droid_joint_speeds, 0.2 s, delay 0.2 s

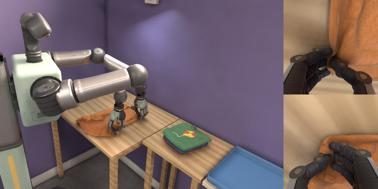R joints 106 17 -122 110 -57 11 21, 433 -59 17, -9 4 -99, -93 35 10, 0, tips 0 -7 142, 23 6 144, 0 11 146, -23 6 144. L joints 98 -5 -125 55 -65 20 82, 653 24 17, 9 8 -99, -32 95 4, 0, tips 0 6 142, 23 -6 144, 0 -12 146, -23 -6 144. Torso joints 673. Base. Camera -33 -1051 788, 49 76 -43, 86 -51 6

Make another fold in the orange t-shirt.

[0.05, 0.04, 0.06, 0.12, -0.05, -0.04, 0.22, 1.00, 0.000, 0.005, -0.002, 0.000, 0.000, 0.000, 0.000, 0.000, 0.000, 0.000, 0.000, 0.000, 0.04, 0.04, 0.03, 0.06, 0.00, 0.00, -0.03, 1.00, 0.000, 0.000, 0.000, 0.000, 0.000, 0.000, 0.000, 0.000, 0.000, 0.000, 0.000, 0.000, 0.000, 0.000, 0.000, 0.00]
